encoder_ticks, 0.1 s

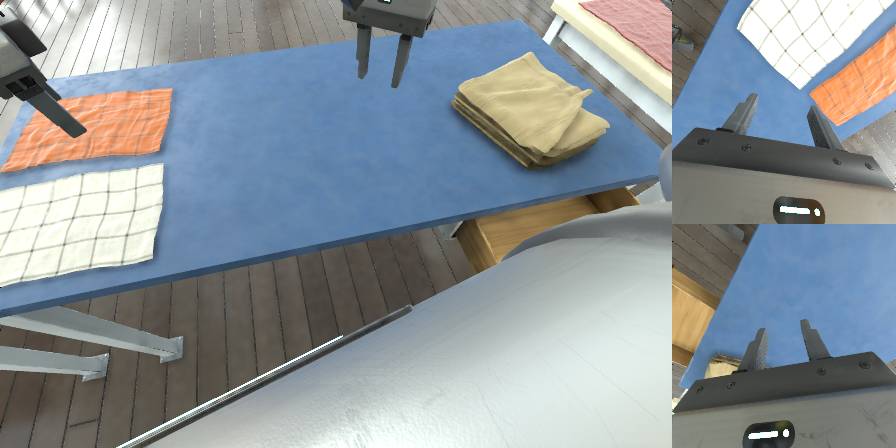R joints 95 55 -89 98 -86 95 -87, 460 -271 1052, 0 0 -100, 77 64 0, 46. L joints 74 25 -53 72 61 -106 -35, 574 180 1052, 14 -1 -99, 94 32 13, 70. Torso joints 466. Base. Head -25 60. Camera 101 -28 1322, 45 -21 -87, -42 -91 0
3130,2671,1034,3162,1064,3124,1062,46,2892,2327,1445,2865,2737,843,1646,70,466,0,0,2048,1763,2730

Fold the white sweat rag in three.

3130,2672,1034,3164,1064,3123,1062,46,2892,2327,1445,2866,2737,842,1647,70,466,0,0,2127,1764,2729
